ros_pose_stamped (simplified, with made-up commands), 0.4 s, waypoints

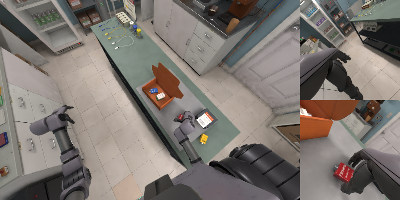R 242 -343 39, -1 0 -100, 53 -85 -1, 62, tips 15 8 124, 24 85 125, 5 85 126, -11 40 66, -27 37 59. L 593 425 157, 0 0 -100, -100 0 0, 96, tips 15 12 123, 26 -105 124, 5 -106 125, -16 -106 122, -40 -102 103. Base. Camera 211 -23 869, 33 -15 -93, -41 -91 0
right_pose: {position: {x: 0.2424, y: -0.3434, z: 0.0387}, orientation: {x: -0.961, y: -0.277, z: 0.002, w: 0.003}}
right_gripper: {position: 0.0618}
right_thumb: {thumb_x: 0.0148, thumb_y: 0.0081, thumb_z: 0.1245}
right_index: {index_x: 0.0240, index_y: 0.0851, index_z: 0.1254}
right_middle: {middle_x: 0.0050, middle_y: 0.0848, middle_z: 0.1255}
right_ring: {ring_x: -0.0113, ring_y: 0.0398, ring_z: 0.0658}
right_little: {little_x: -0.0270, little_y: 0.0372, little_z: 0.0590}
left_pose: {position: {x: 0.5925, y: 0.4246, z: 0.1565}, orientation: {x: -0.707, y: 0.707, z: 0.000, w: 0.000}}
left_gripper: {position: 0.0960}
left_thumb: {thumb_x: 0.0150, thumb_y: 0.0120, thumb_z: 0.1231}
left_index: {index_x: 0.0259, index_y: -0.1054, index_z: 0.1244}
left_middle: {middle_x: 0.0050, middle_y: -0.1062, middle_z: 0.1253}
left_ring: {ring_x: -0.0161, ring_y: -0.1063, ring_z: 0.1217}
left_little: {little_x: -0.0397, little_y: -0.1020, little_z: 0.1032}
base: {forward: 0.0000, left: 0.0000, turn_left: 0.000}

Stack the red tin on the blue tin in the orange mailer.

right_pose: {position: {x: 0.2424, y: -0.3434, z: 0.0287}, orientation: {x: -0.961, y: -0.276, z: 0.002, w: 0.003}}
right_gripper: {position: 0.0367}
right_thumb: {thumb_x: 0.0148, thumb_y: 0.0192, thumb_z: 0.1246}
right_index: {index_x: 0.0227, index_y: 0.0723, index_z: 0.1255}
right_middle: {middle_x: 0.0050, middle_y: 0.0741, middle_z: 0.1256}
right_ring: {ring_x: -0.0115, ring_y: 0.0400, ring_z: 0.0649}
right_little: {little_x: -0.0273, little_y: 0.0375, little_z: 0.0587}
base: {forward: -0.0001, left: 0.0008, turn_left: -0.001}
